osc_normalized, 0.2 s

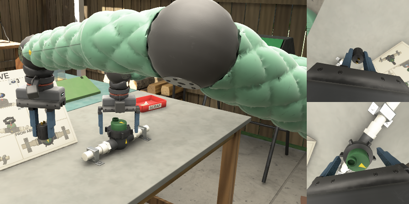R 779 299 71, 0 0 -100, -67 -75 0, 110. L 749 615 167, 0 0 -100, 85 52 0, 30. Camera 37 1082 511, 58 -76 -30, -79 -61 3

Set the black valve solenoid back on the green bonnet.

[-0.003, 0.000, 0.001, -0.001, 0.001, 0.229, -1.00, 0.000, 0.000, 0.000, 0.000, 0.000, 0.000, 0.71]
